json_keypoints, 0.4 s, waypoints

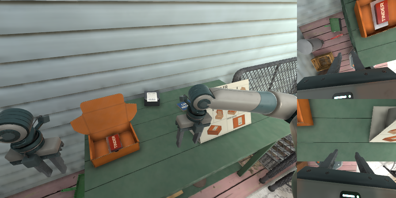R 440 -270 138, 0 -1 -100, 1 -100 1, 72. L 435 274 138, 0 0 -100, 0 -100 0, 40. Base. Camera 139 -18 651, 78 -18 -60, -22 -97 0
{"right": {"points": [439.5, -269.4, 257.6, 439.2, -224.0, 137.3, 440.2, -316.1, 137.8]}, "left": {"points": [435.1, 273.8, 257.9, 435.1, 243.9, 137.8, 434.8, 304.0, 137.9]}, "base": [0.0, 0.0, 0.000]}

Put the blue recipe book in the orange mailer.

{"right": {"points": [439.8, -269.0, 257.5, 439.5, -223.8, 137.1, 440.6, -315.9, 137.8]}, "left": {"points": [435.5, 273.9, 257.6, 435.4, 244.0, 137.6, 435.2, 304.1, 137.7]}, "base": [18.2, -36.9, -0.100]}
